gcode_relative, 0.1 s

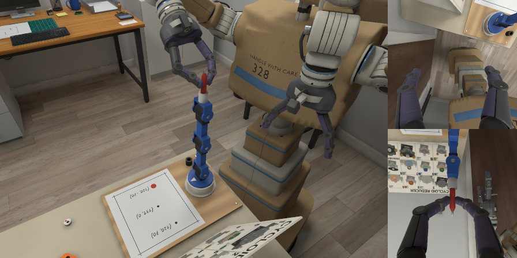R 472 -14 1142, 21 75 -63, -96 28 1, 5, tips 0 -11 145, 0 11 146. L 369 178 1025, 0 0 -100, 0 -100 0, 126, tips 0 75 146, 0 -74 147. Base. Camera 847 296 1422, -57 -51 -65, -67 74 0

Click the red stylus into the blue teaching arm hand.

T1 G91 G1 X-0.4 Y0.0 Z-1.4 A0.0 B0.0 C0.0 S0.0
